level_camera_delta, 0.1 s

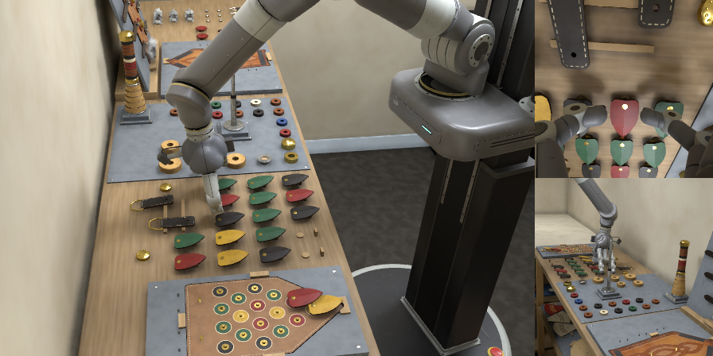R -106 836 1075, 15 99 2, -14 0 99, 40, tips 0 -33 158, 30 125 157, 0 31 160, -30 123 159. Base. Camera 861, 1 59 81, 100 -2 0

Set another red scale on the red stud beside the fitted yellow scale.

R502509501500500500501t500500500i500501499m500500500r500502498 B500500500
